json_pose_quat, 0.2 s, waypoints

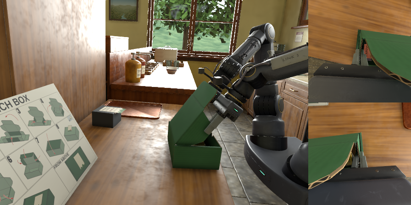R 436 -77 143, 56 0 -83, -2 -100 -1, 2. L 435 140 142, 55 1 -83, 3 -100 1, 2. Base. Camera 641 852 419, -3 -97 -26, -100 2 5
{"right": {"position": [0.436, -0.077, 0.143], "rotation": [0.003, -0.957, 0.014, -0.291], "gripper": 0.002}, "left": {"position": [0.435, 0.140, 0.142], "rotation": [0.002, 0.957, 0.016, 0.289], "gripper": 0.002}, "base": [0.000, 0.000, 0.000]}

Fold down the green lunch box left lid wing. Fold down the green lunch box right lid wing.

{"right": {"position": [0.426, -0.080, 0.124], "rotation": [-0.001, -0.930, 0.007, -0.367], "gripper": 0.000}, "left": {"position": [0.426, 0.142, 0.124], "rotation": [-0.001, 0.930, 0.010, 0.368], "gripper": 0.000}}
